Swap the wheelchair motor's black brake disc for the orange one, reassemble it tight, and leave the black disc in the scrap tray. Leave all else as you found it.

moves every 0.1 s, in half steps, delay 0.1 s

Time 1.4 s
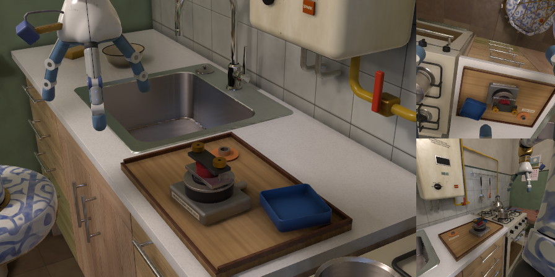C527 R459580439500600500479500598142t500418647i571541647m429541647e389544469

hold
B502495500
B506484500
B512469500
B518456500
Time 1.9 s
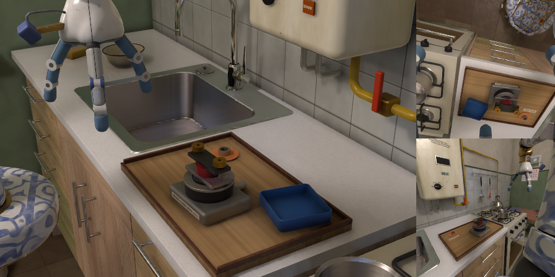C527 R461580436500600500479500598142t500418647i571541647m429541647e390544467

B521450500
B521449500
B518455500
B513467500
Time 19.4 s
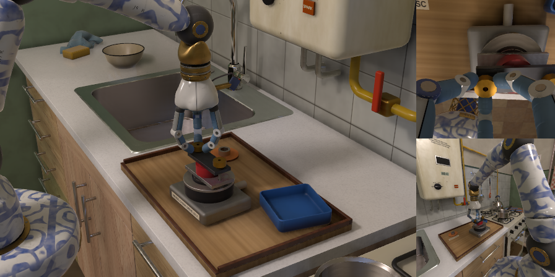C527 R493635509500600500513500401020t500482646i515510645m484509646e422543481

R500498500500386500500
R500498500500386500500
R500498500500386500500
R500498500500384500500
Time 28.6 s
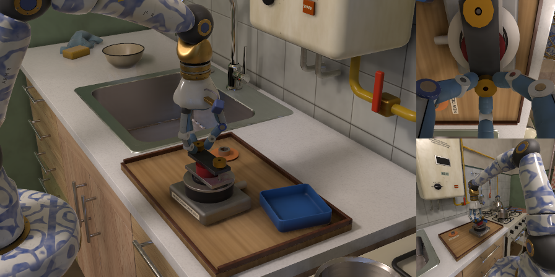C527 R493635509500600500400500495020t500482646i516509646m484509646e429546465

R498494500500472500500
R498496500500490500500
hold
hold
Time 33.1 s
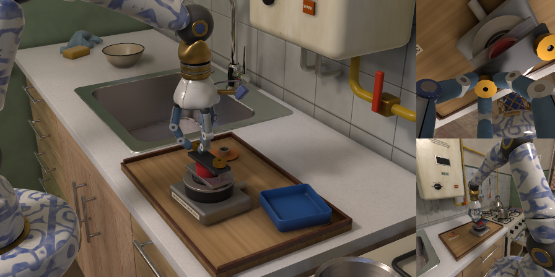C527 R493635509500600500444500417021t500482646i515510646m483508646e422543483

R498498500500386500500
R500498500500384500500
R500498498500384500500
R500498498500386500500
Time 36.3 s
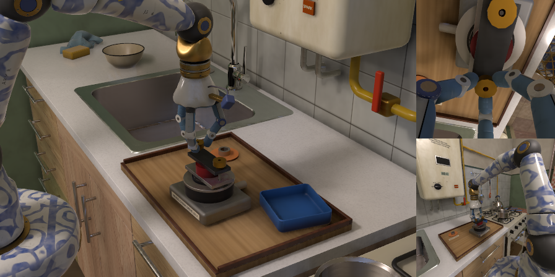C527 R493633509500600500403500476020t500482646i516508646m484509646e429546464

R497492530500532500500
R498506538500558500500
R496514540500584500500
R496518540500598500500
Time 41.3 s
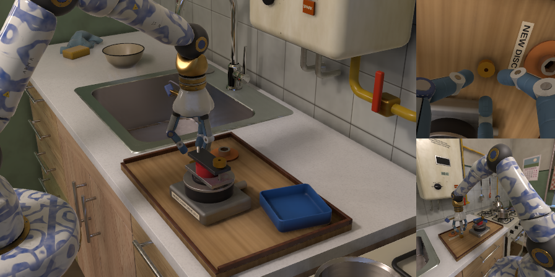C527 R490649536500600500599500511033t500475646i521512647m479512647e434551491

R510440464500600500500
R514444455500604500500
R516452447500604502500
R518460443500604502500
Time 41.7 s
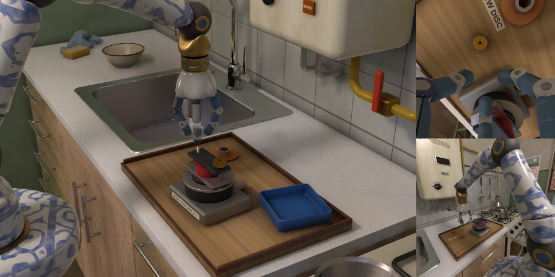C527 R493637528500600501582500443033t500475646i521512647m479512647e427547489

R519464439498606500500
R517470437498606500500
R517474435500606500500
R519480435500604500500
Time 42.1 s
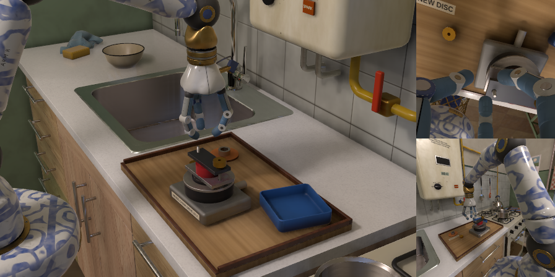C527 R496629515500600501519501402033t500475646i521512647m479512647e424545487

R521484431498606500500
R521488431498604500500
R521492431500598498500
R519498433500584498500
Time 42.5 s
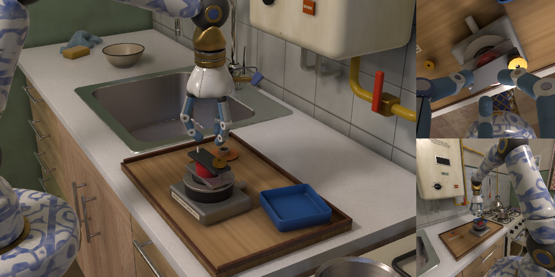C527 R501626501500600501447500415033t500475646i521512647m479512647e423544485

R514506449500556500500
R509514470498528500500
R505512486
hold
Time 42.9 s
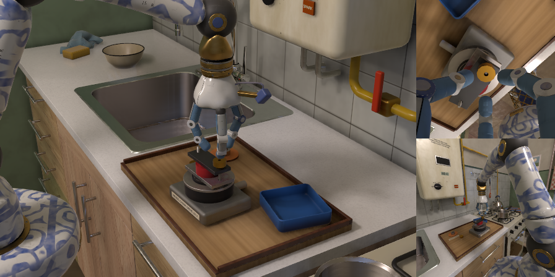C527 R503628492500600500421500439033t500475646i521512647m479512647e425545484

R500500498500500500500
hold
hold
R500502500500510500500
R502504502500520500500
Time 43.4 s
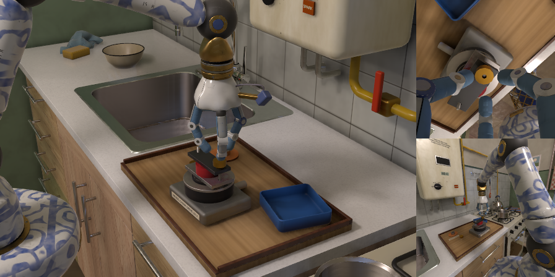C527 R503628492500600500420500440033t500475646i521512647m479512647e425545484

R502506502500528500500
R502506500500532500500
R500506500500534500500
R500508500500534500500
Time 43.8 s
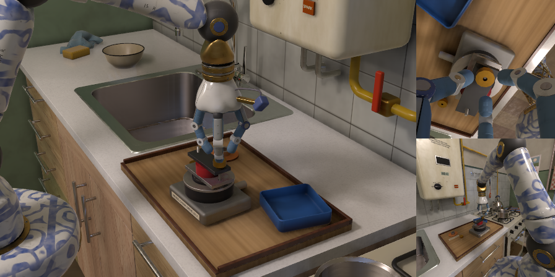C527 R504630492500600500411500455033t500475646i521512647m479512647e426545485

R500512500500526500500
R500516500500516500500
R500520500500508500500
R500522500
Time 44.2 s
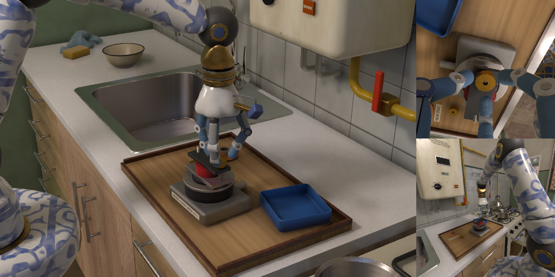C527 R504633492500600500404500473033t500475646i521512647m479512647e426546486

R500514500
hold
hold
Rt500502500i497499500m503498500
Rt500505500i496498500m505497500
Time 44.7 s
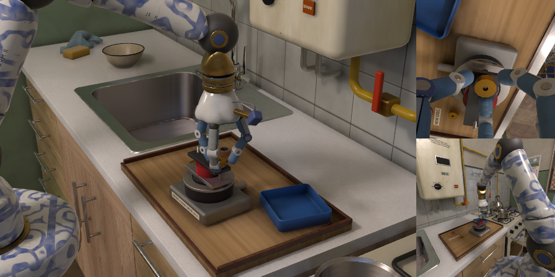C527 R504635492500600500403500474033t500475646i521512647m479512647e427546486

Ri496498500
Rt500505500i496497500m505497500
Rt500505500i496497500m501499499
Rt500502499i497498499m505497498
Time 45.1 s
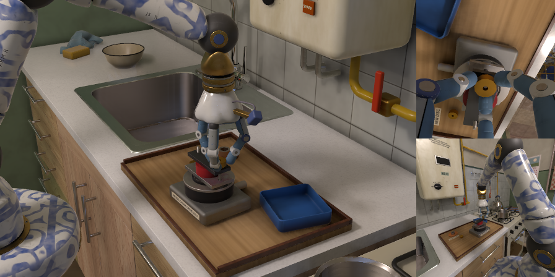C527 R504635492500600500403500474024t500480647i517510647m482510648e427546486

Rt500507496i491495495m512493494
Rt500512494i485491491m518490490
Rt500513493i484491490m519489489
Rt500512494m518490490
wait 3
R500498500500484500500
R500498500500466500500
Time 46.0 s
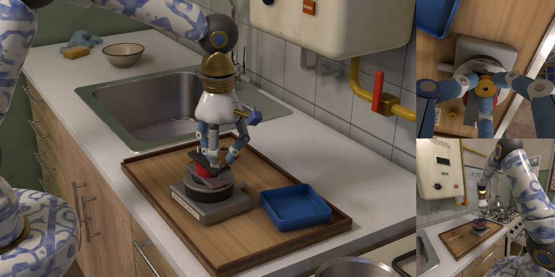C527 R504635492500600500403500474020t500482646i515509646m484509647e427546486

R500498500500448500500
R500498500500434500500
R500498500500412500500t500514493i485487490m522492488
R500498500500394500500t500516492i484485489m525491486
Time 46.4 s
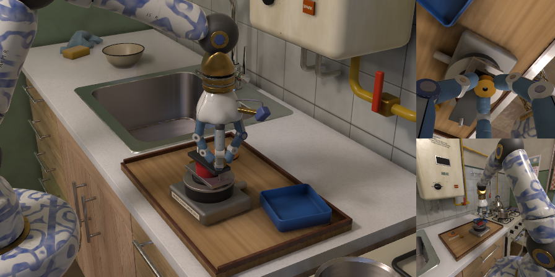C527 R504635492500600500418500443020t500482646i513511645m482507647e427546485

R500500500500386500500t500514493i486486490m523493488
R500500500500386500500t500516492i483487488m524490486
R500498498500386500500t500518491i479487487m525488485
R500498498500386500500
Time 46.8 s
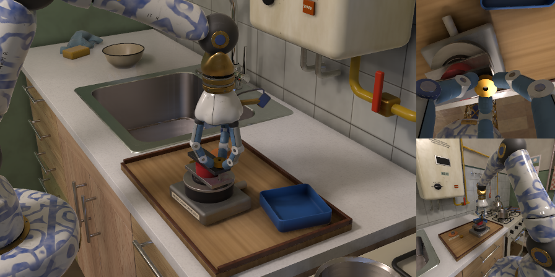C527 R504635492500600500483500401020t500482646i516509646m484509646e428546482

R500500498500384500500
R500500498500384500500i478487486
R500498500498386500500
R502498500498386500500
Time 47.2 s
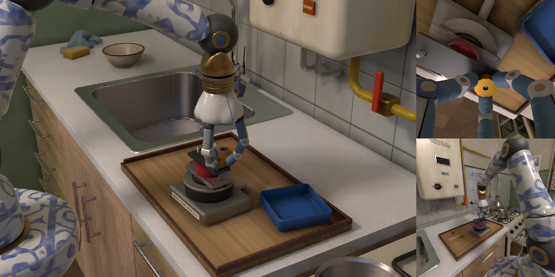C527 R504635492500600500561500421020t500482646i516509646m485509646e428546479

R500500500500386500500
R500500498500386502500
R500498498500386502500
R500500500500384500500e505502480
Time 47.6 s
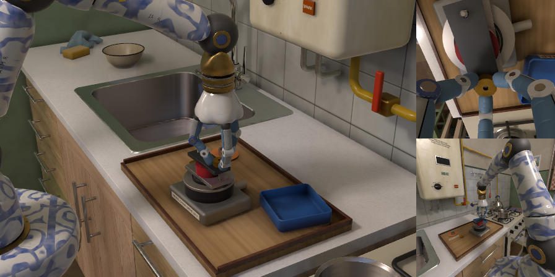C527 R504635492500600500600500490020t500482646i516509646m485509646e429546477

R500500500500386500500
R500498500500386500500m523487485
R500500500500386500500
R500500500500386500500
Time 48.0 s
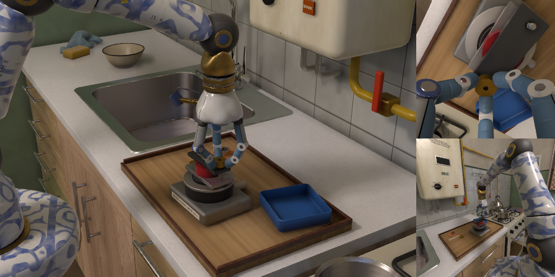C527 R504635492500600500574500567020t500482646i516509646m485509646e429546473

R500500500498384500500
R500500500498384500500
R500500498500388500500
R500500498500386500500
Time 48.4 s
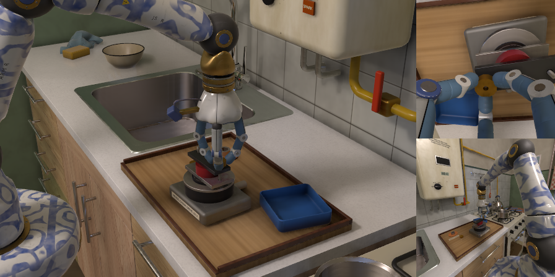C527 R504635492500600499501501600020t500482646i516509646m485509646e430546470

R500500500500386500500
R500500500500386500500
R500500500500384500500
R500500500500390500500
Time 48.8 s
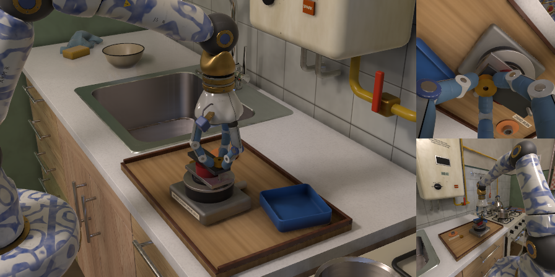C527 R504635492500600500427500568020t500482646i516509646m485509646e431547467

R500500498500414500500
R500500498500444500500
R500500500500472500500
hold
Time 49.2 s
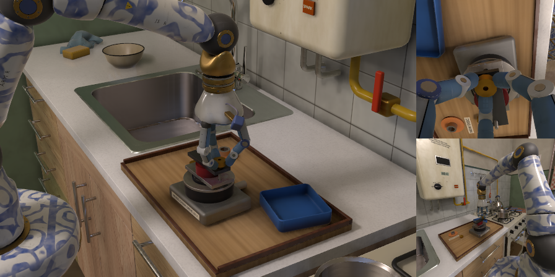C527 R504635492500600500401500512020t500482646i516509646m485509646e432548464

hold
Rt500511495i485491492m515491492
R500500498500502500500t500504499i495497498m505497498
R500500498500506500500t500499500i501500500m499500500
R500500500500514500500t500499500i501501500m500501500
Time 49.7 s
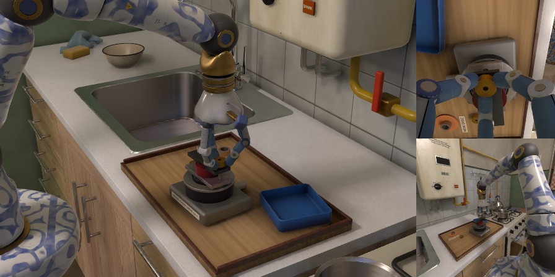C527 R504635492500600500400500509021t500482646i516509646m484509647e432548464

R500500500500530500500t500498500i501501500m499501500
R500500500500548500500i502501500
R500500500500574500500t500498499m498500499
R500500500500596500500
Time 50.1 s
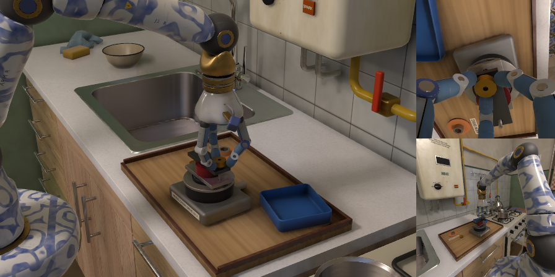C527 R504635492500600500404500529026t500479646i518510646m482511647e431547465

R500500500500608500500t500500499
R500500500500608500500t500499500i501501500m498501500
R500500500500610500500t500499501
R500498500500610500500i501501500
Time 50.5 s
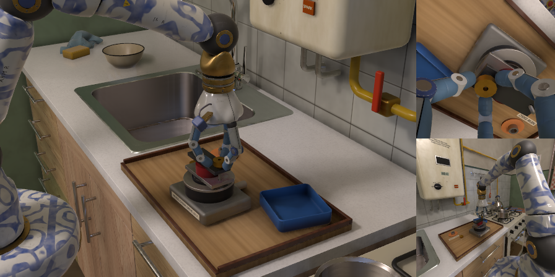C527 R504635492500600500448500585028t500478645i519511646m481511646e430547468

R500498500500610500500t500499501
R500500500500610500500
R500500500500610500500t500499500
R500500500500610500500
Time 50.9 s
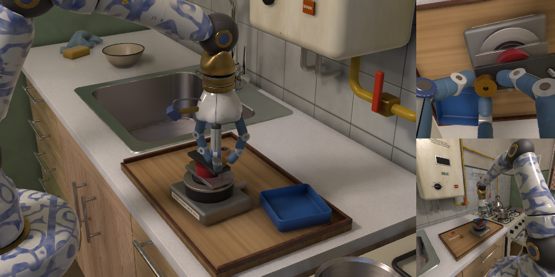C527 R504635492500600500524500597031t500477647i520512646m479511646e430546472

R500500500500610500500
R500500500500608500500
R500498500500608500500
R500498498500608500500
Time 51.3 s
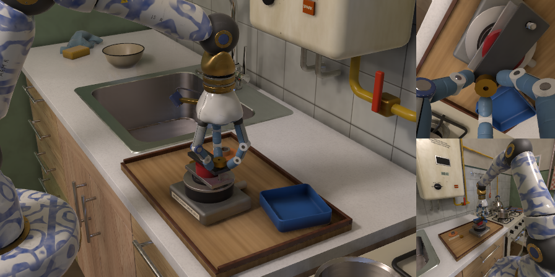C527 R504635492500600500586501551031t500476646i520512646m479511646e429546475

R500500500500608500500
R500500500500610498500
R500500500500610498500
R500500500500608500500
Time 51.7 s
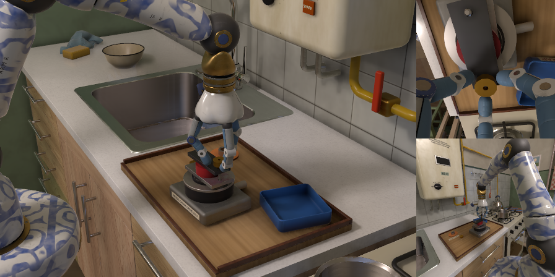C527 R504635492499600500597500475031t500476646i520512646m479511646e429546477

R500500500502610500500
R500500500502608498500
R500498498500608498500e496498504
R500500500500608500500
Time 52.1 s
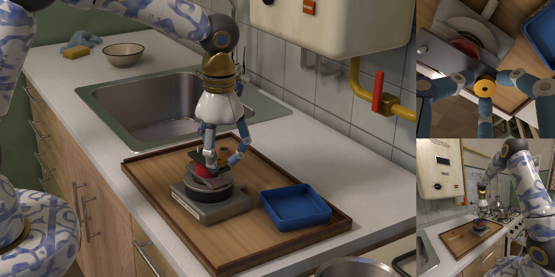C527 R504635492500600501550501414031t500476646i520512646m479511646e428546480

R500500500500610500500
R498500500500610500500
R498498500500608500500
R500500500500608500500
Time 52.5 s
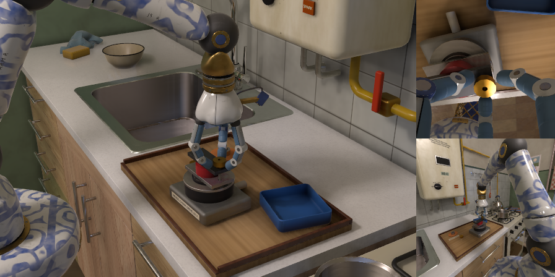C527 R504635492500600500474500404031t500476646i520512646m479511646e428546482

R500500500500610500500
R500500500500604500500t500502500i498499500m502499500
R500500500500582500500t500505500i496498500m504498500
R500500500500554498500
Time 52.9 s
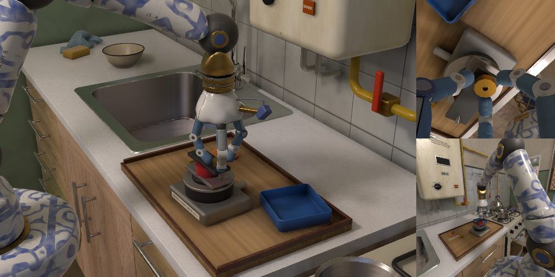C527 R504635492500600500413500450031t500476646i520512646m480511646e427546485

Rt500505500i496498500m504498500
R500498500500496500500t500500501i496498500m499500500
R500500500500450502500t500503499i497498499m503498499
R500500500500410500500t500508496i491495495m510494495
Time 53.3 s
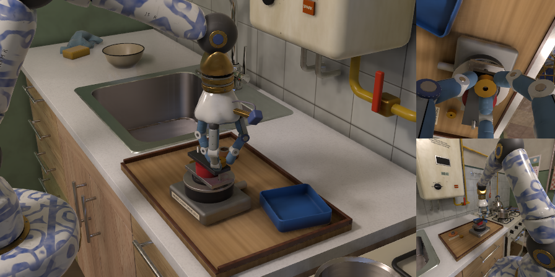C527 R504635492500600500405501470024t500480647i517510647m482510647e427546486

R500500500500390500500t500512494i487491492m515492492
R500500500500384500500t500513494i485490491m516491491
R500498498500384500500
R500498498500386500500i486491492m515492492
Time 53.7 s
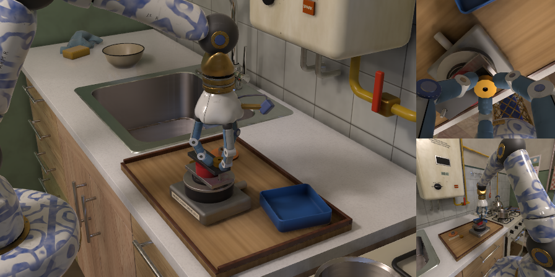C527 R504635492500600500449500414020t500482646i515509646m483509646e428546483

R500498500500386500500
R500498500500384500500
R500498498500386500500
R500498498498384500500
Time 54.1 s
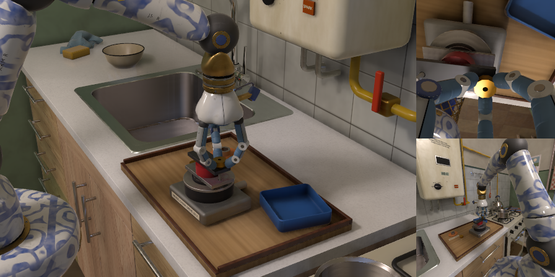C527 R504635492500600501528501404020t500482646i515509646m484509646e428546480

R500498498498384500500
R500498498500386500500
R500498498500386502500
R500498498500386500500
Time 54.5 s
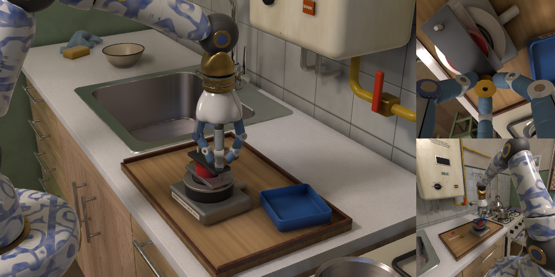C527 R504635492500600500590500457020t500482646i515509646m484509646e429546478

R500498498500384500500i486490492
R500498498500384500500
R500500498498386500500
R500498498500386500500
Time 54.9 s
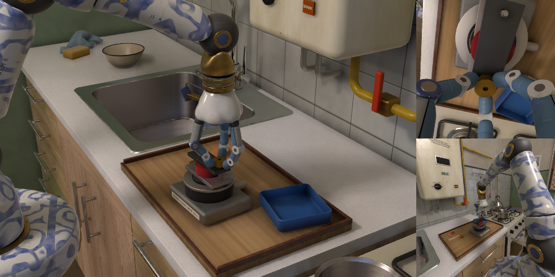C527 R504635492500600500593500537020t500482646i516509646m484509646e429546475

R500498498500384500500
R500500498500384500500
R500500498498384500500
R500498498498386500500
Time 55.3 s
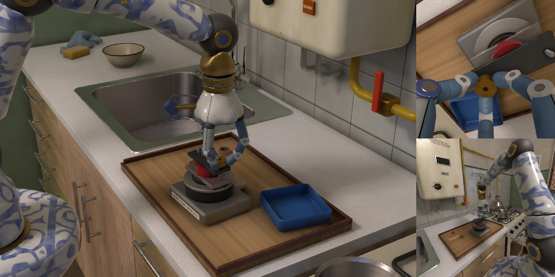C527 R504635492500600500536500593020t500482646i516509646m484510646e429546472

R500498498500386500500e505504478
R500500498500386500500
R500498498500386500500
R500498500500386500500
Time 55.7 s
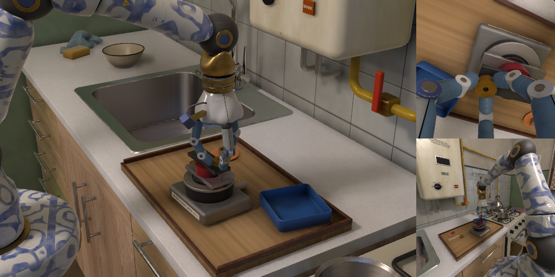C527 R504635492500600500455500589020t500482646i516509646m484510646e430547468

R500500500500386500500
R500500500500390500500
R500500498500416500500
R500500498500442500500
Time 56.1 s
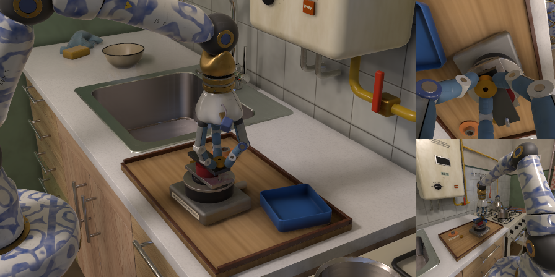C527 R504635492500600500404500529020t500482646i515509646m484509646e431547464

R500500500500470500500
hold
hold
Rt500509496i489492494m511494495
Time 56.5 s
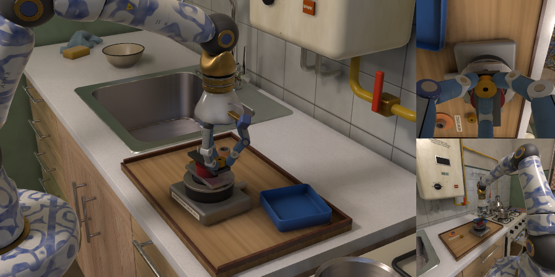C527 R504635492500600500400500502020t500482646i515509646m484509646e432548463

R500500498500506500500t500503498i496497498m504498498
R500500498500524500500t500499500i501500500m499500500
R500500500500548500500t500499500i501501500m499500500
R500500500500576500500t500498500i502501500m499501500
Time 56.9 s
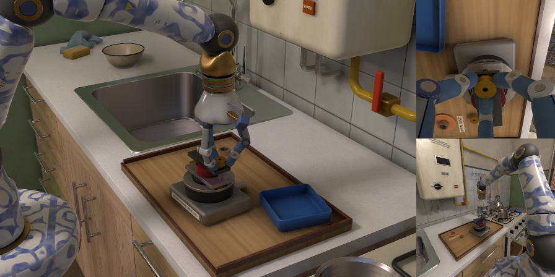C527 R504635492500600500400500509022t500481646i516510646m483510646e432548463

R500500500500598500500t500498500i502501500m498501500
R500498500500610500500t500498500i502501500
R500498500500612500500
R500500500500610500500t500498500i502501500
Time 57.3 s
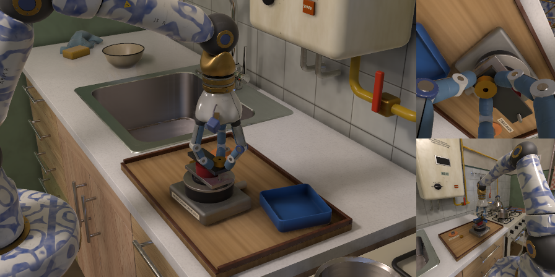C527 R504635492500600500426500568027t500478646i518511646m481511646e431547467

R500500500500610500500
R500498500500612500500
R500498500500612500500m499500500
R500500500500610500500
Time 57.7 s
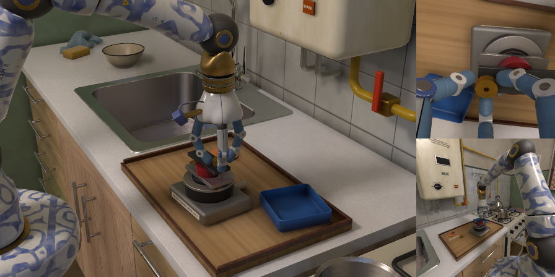C527 R504635492500600500497500600030t500477646i520512646m480512646e430546470

R500500500500612500500
R500500500500612500500
R500500500500612500500
R500500500500610500500
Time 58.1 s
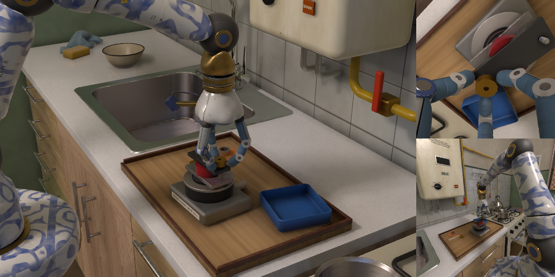C527 R504635492500600500570500571031t500477646i520512646m479512646e429546473

R500498500500610500500
R500498500500612500500
R500500500500612500500
R500500500500612498500
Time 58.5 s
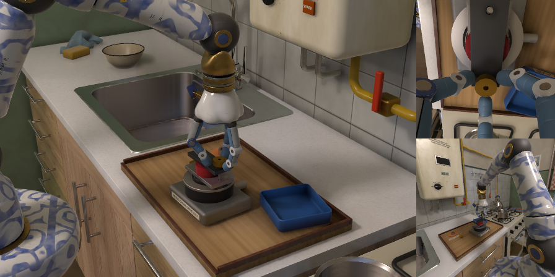C527 R504635492499600500600501499031t500477646i520512646m479512646e429546476

R500500500500612498500
R500498500500610500500
R500500500502610500500
R500500500500612500500
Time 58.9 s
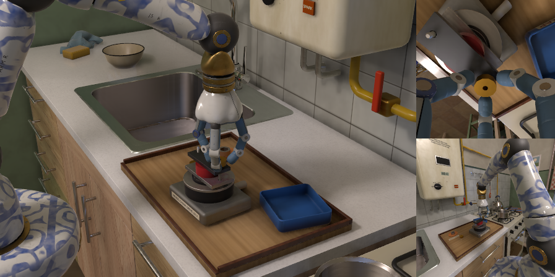C527 R504635492500600500569500428031t500477646i520512646m479512646e428546479

R500500500500610500500
R500500500500612500500
R500500500500612498500
R500498500500612498500
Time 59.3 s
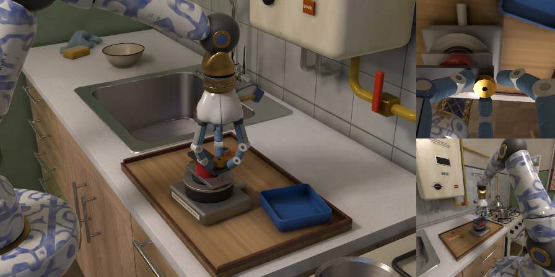C527 R504635492499600501496501400031t500477646i520512646m479512646e428546482

R500498500500612500500e498500506
R500500500500610500500
R500500498500606500500t500502500i498499500m502499500
R498500500500584500500t500505500i496498500m504498500
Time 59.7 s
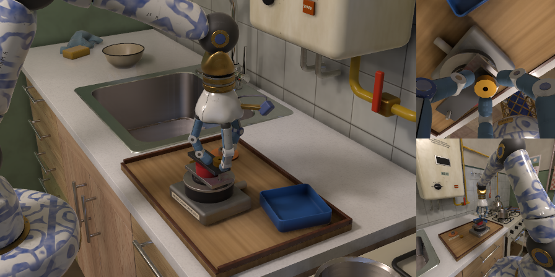C527 R504635492500600500432500427031t500477646i520512646m479512646e427546484

R498500500500556500500
R500500500t500505500i496498500m504498500
R500500500500496500500t500499500i496497500m500501500
R500500500500450500500t500503498i496498498m504497498
